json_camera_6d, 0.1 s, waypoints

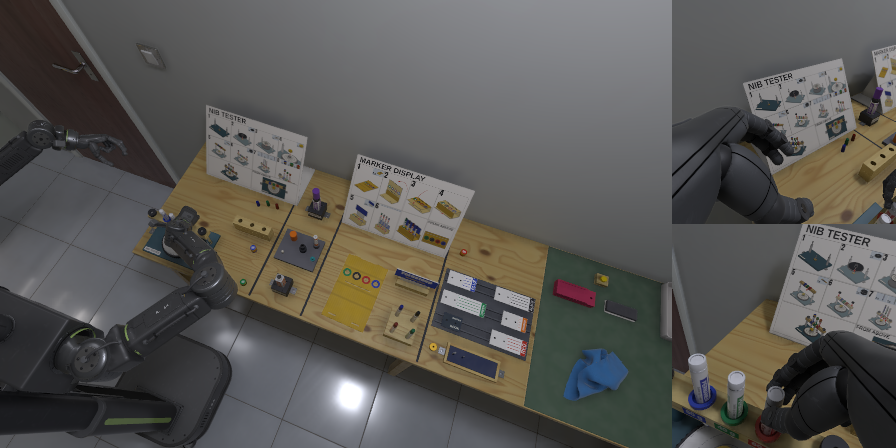R -545 -17 1369, -47 22 86, 36 -84 41, 10, tips 13 25 105, 20 48 106, 5 47 106, -8 35 49, -18 34 44. L -712 -215 1255, 52 67 52, -58 73 -36, 41, tips 13 -13 105, 20 -66 106, 5 -66 105, -9 -34 55, -18 -32 50. Base. Camera 1382, 0 -44 -90
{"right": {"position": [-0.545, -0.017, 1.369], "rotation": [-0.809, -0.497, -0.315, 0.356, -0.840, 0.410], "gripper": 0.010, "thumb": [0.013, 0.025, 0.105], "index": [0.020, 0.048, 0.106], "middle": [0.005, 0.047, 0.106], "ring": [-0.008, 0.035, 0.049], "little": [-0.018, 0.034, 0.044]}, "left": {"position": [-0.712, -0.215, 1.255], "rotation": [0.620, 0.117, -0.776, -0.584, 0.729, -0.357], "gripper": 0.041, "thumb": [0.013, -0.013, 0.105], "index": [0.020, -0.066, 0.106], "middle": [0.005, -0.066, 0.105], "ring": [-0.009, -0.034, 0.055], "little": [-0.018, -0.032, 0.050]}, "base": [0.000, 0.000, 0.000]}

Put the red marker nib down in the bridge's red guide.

{"right": {"position": [-0.545, -0.017, 1.369], "rotation": [-0.806, -0.503, -0.312, 0.362, -0.836, 0.412], "gripper": 0.009, "thumb": [0.013, 0.025, 0.105], "index": [0.020, 0.048, 0.106], "middle": [0.005, 0.048, 0.106], "ring": [-0.009, 0.035, 0.048], "little": [-0.018, 0.034, 0.045]}, "left": {"position": [-0.712, -0.215, 1.256], "rotation": [0.620, 0.117, -0.776, -0.584, 0.729, -0.357], "gripper": 0.042, "thumb": [0.013, -0.012, 0.105], "index": [0.021, -0.066, 0.106], "middle": [0.005, -0.066, 0.105], "ring": [-0.009, -0.034, 0.055], "little": [-0.018, -0.032, 0.050]}, "base": [0.000, 0.000, 0.000]}
